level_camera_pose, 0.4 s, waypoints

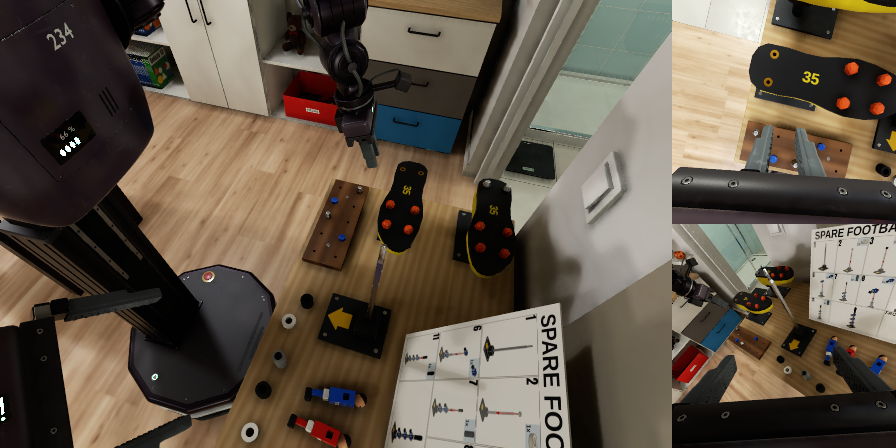R -165 334 86, 68 56 48, 36 33 -88, 110. L 76 483 523, 30 95 -7, -16 -2 -99, 24. Base. Camera 669, 0 81 59, 100 0 0
R459584272568556548536533412110 L519621381530595493484498401024 B500500500

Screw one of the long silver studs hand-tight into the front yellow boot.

R459584271568556548535532412110 L515635394527596497563481425024
